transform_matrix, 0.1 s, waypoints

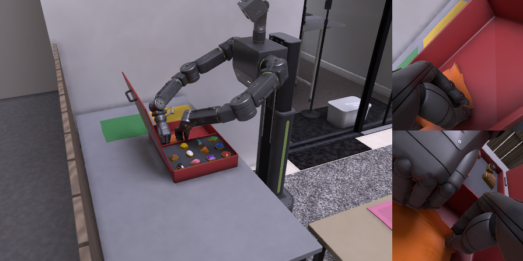R 587 61 28, 0 1 -100, 0 100 1, 0, tips 12 28 105, 14 41 105, 3 39 105, -11 38 103, -24 40 92. L 493 61 26, 0 -1 -100, 0 100 -1, 0, tips 13 -25 104, 18 -37 104, 3 -38 105, -11 -38 103, -23 -40 92. Base. Camera 976 1465 951, -31 -80 -51, -93 37 -2
right matrix: -1.000 -0.003 0.000 0.587 -0.003 1.000 0.010 0.061 0.000 0.010 -1.000 0.028; gripper: 0.000; thumb: 0.012 0.028 0.105; index: 0.014 0.041 0.105; middle: 0.003 0.039 0.105; ring: -0.011 0.038 0.103; little: -0.024 0.040 0.092
left matrix: -1.000 -0.004 0.003 0.493 -0.004 1.000 -0.011 0.061 -0.002 -0.011 -1.000 0.026; gripper: 0.000; thumb: 0.013 -0.025 0.104; index: 0.018 -0.037 0.104; middle: 0.003 -0.038 0.105; ring: -0.011 -0.038 0.103; little: -0.023 -0.040 0.092
base: 0.000 0.000 0.000

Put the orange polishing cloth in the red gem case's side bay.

right matrix: -1.000 0.002 0.003 0.586 0.002 1.000 0.006 0.060 -0.003 0.006 -1.000 0.027; thumb: 0.014 0.049 0.097; index: 0.017 0.030 0.100; middle: 0.004 0.035 0.102; ring: -0.011 0.040 0.103; little: -0.023 0.040 0.092
left matrix: -1.000 0.003 -0.003 0.493 0.003 1.000 -0.008 0.061 0.003 -0.008 -1.000 0.028; thumb: 0.014 -0.040 0.099; index: 0.017 -0.031 0.101; middle: 0.004 -0.035 0.103; ring: -0.011 -0.039 0.103; little: -0.023 -0.040 0.091
base: 0.000 -0.001 0.000
